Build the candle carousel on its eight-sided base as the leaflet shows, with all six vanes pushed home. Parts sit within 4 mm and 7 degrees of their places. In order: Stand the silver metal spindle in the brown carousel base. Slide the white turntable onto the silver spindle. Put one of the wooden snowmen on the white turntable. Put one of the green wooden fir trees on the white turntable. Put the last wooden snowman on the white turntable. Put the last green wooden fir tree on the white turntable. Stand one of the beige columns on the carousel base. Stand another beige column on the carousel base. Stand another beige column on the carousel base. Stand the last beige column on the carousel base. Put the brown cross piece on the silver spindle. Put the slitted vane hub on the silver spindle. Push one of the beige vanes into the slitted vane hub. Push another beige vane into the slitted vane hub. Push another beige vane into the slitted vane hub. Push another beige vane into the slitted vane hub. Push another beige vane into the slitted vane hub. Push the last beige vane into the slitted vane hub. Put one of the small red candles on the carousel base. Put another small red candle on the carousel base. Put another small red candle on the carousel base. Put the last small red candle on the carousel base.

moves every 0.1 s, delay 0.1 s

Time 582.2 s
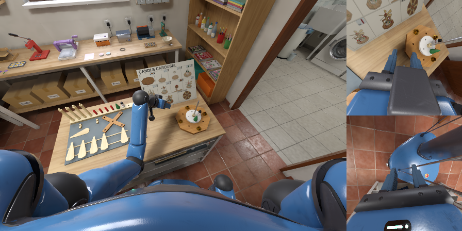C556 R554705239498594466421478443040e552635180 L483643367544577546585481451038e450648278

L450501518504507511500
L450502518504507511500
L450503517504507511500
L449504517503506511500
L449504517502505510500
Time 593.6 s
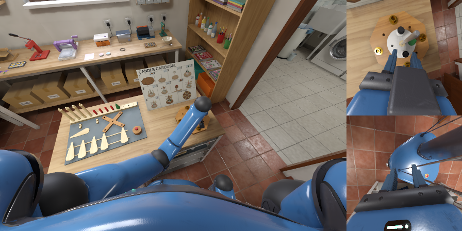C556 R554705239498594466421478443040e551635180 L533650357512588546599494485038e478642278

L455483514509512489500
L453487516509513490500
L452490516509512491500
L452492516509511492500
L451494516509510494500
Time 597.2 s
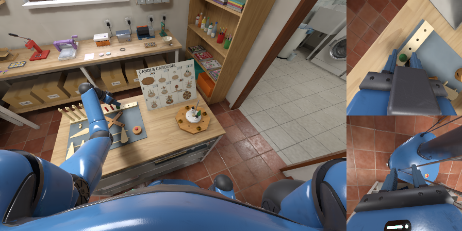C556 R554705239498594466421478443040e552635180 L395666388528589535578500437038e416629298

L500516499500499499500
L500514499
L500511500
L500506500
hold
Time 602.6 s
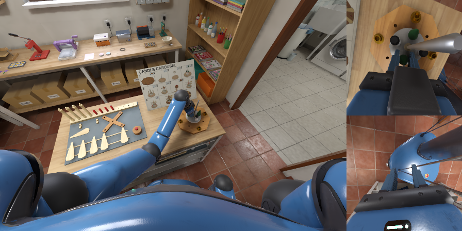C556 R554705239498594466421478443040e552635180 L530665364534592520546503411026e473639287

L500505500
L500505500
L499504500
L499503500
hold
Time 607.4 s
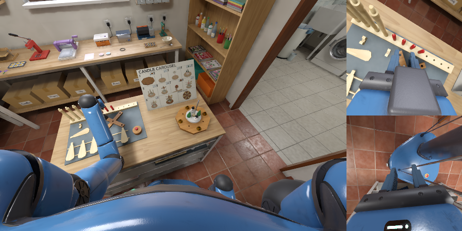C556 R554705239498594466421478443040e552635180 L369655365462581544575500566028e426646278

L453506498499493500500
L465504498
L478502499500498500500
L489501499
L496499500
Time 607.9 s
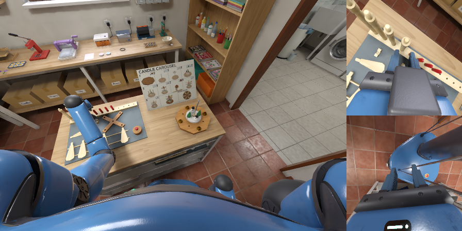C556 R554705239498594466421478443040e552635180 L353657364459582540570500571028e419642280

hold
L500500500
hold
hold
hold
L496501504
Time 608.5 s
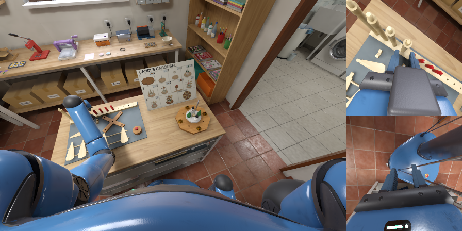C556 R554705239498594466421478443040e552635180 L352657364459582540570500571028e419642280

L493503507
L490505509
L489506510
L490504509500499500500
L493503506
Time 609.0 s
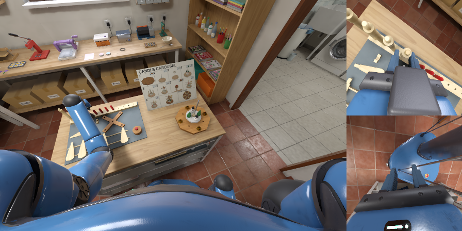C556 R554705239498594466421478443040e552635180 L348659368459582540570500571028e415639284

L496501504500500500500
L499500501
hold
L500500499500500500472
L500500500
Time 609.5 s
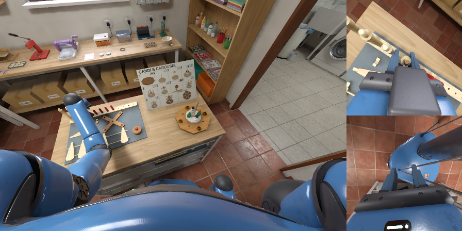C556 R554705239498594466421478443040e552635180 L346660369459582540570500572028e415638285

hold
hold
hold
hold
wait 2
L500488500
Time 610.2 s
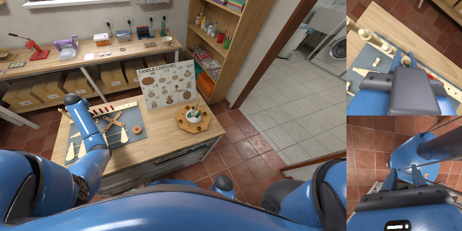C556 R554705239498594466421478443040e552635180 L346660369459582540570500572019e415638285

L502477499500501499500
L509476496499507497500
L518481491498514495500
L532487485498520494500
L544492481499523493500
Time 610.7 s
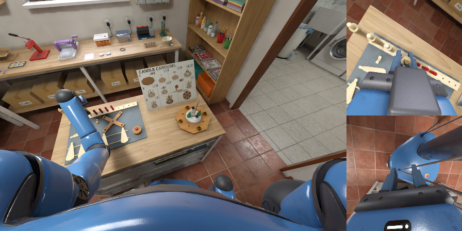C556 R554705239498594466421478443040e552635180 L352650366469584544579497561018e414638284

L550495479500523493500
L552497479502522493500
L553499480503521494500
L554501482504519496500
L554501485504517497500
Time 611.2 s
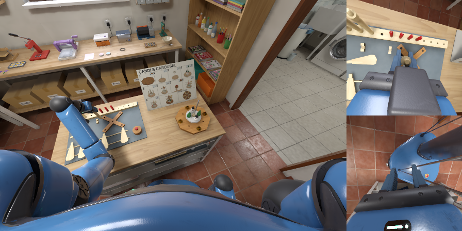C556 R554705239498594466421478443040e552635180 L380648356498585553596487524018e422647273

L554500486505515498500
L555500488505514499500
L555501490505513500500
L555500492505511500500
L555499494504510501500
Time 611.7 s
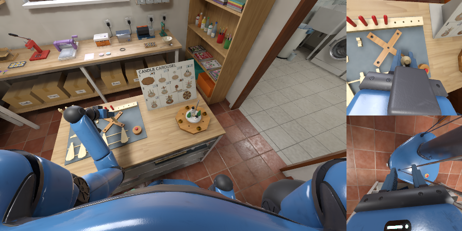C556 R554705239498594466421478443040e552635180 L409648349514579559599485497018e435653261

L554500496504510501500
L554500498504509501500
L554499499503508502500
L553500500502507502500
L553500501502506502500
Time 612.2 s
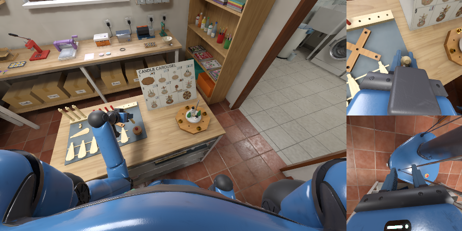C556 R554705239498594466421478443040e552635180 L439648348520576561597490480018e444655253

L553500501502506502500
L553501502501506503500
L553501502501505503500
L553501502500505502500
L553502502499505502500
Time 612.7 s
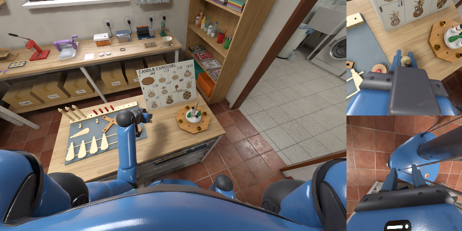C556 R554705239498594466421478443040e552635180 L468649349522576561595496470018e448655253

L552502503499504502500
L552502502499504502500
L552504501498504502500
L553504501498503501500
L553504501498503501500
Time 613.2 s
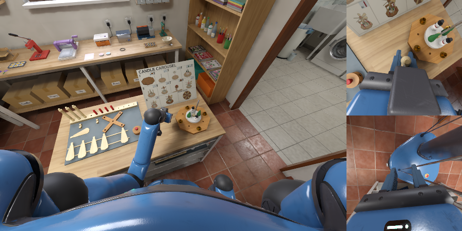C556 R554705239498594466421478443040e552635180 L497650350523579557593499463018e457653261

L552505500498503501500
L549505499498502501500
L544505499498502501500
L532504499
L519502500499501500500
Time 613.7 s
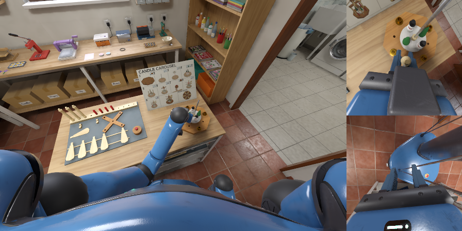C556 R554705239498594466421478443040e552635180 L524653350523581553592500460018e468649268

L510500500
L504500500
L501500500
hold
hold
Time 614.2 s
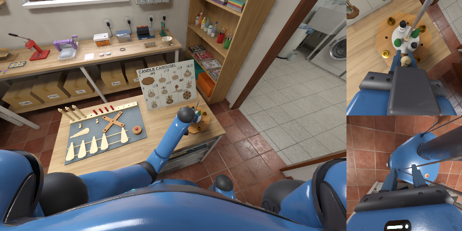C556 R554705239498594466421478443040e552635180 L528654350524582552591499459018e470649268

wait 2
L500502499500501500500
L500505498
L500506498
L500506499
L500505500
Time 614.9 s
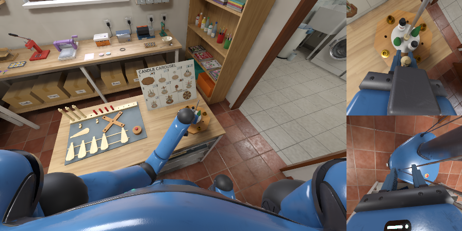C556 R554705239498594466421478443040e552635180 L528656350524582552591499459018e469649267

L500505500
L500506500
L500506500
L500506500
L500507500
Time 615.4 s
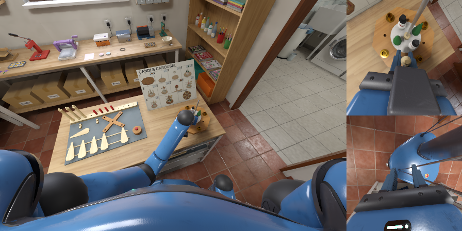C556 R554705239498594466421478443040e552635180 L528659350524582552591499459018e468650266

L500505500
L500503500
hold
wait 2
L500500500500500500510
hold
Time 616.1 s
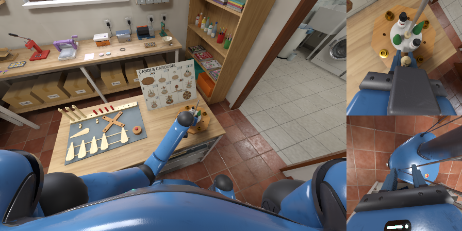C556 R554705239498594466421478443040e552635180 L528661350524582552591499459018e468650266

hold
hold
hold
hold
hold
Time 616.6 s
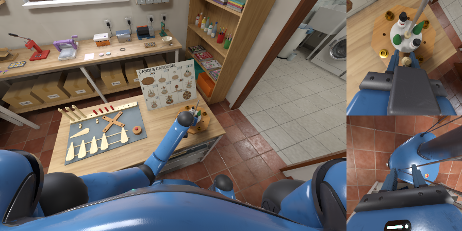C556 R554705239498594466421478443040e552635180 L528661350524582552591499459028e468650265

hold
hold
L496496492
L492493484
L490491478
L487491477500499500500
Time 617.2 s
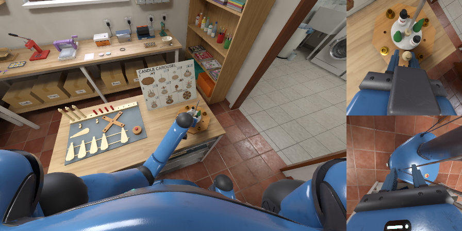C556 R554705239498594466421478443040e552635180 L526659345524582552591499458028e465652262

L479493482500493500500
L470494490500487499500
L459496496500482498500
L449498501500480499500
L444499504500480499500
